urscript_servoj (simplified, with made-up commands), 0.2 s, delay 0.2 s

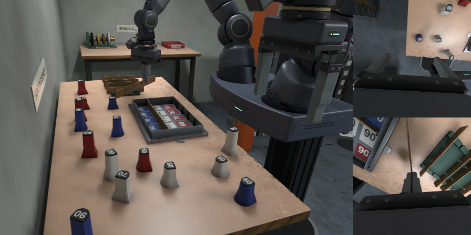R joints 13 26 1 117 -35 38 -26, 389 -287 73, 0 -1 -100, 67 -75 1, 1. L joints -1 2 -25 107 -20 65 -17, 341 399 229, 0 0 -100, 0 -100 0, 110. Torso joints 437. Base. Camera 644 700 364, -34 -85 -41, -93 35 5
right: servoj([0.2241, 0.4480, 0.0211, 2.0443, -0.6077, 0.6664, -0.4481])
right: rq_move(252)
left: servoj([-0.0225, 0.0290, -0.4450, 1.8597, -0.3410, 1.1311, -0.2942])
left: rq_move(0)
set_torso([0.437])
set_base([0.000, 0.000, 0.0000])

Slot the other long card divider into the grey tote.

right: servoj([0.0050, 0.5243, 0.1534, 2.1355, -0.7206, 0.6643, -0.5177])
right: rq_move(254)
left: servoj([-0.0221, 0.0291, -0.4452, 1.8595, -0.3401, 1.1310, -0.2952])
set_base([0.000, 0.000, -0.0001])
